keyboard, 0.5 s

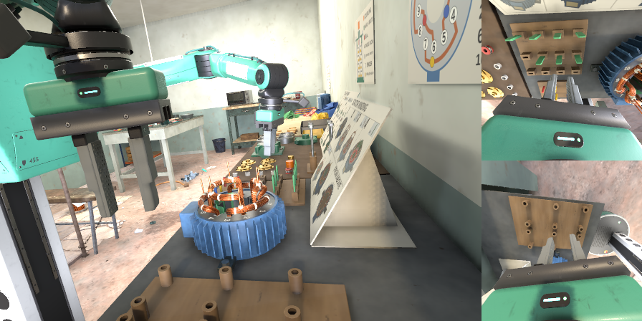R -126 89 263, 1 100 0, -100 1 -4, 32. L 63 174 803, -13 99 5, -44 -1 -90, 21. Base. Camera 1122, -3 23 97, 99 13 0

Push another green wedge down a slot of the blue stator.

R> w1 L> d28 f47 w49 q11
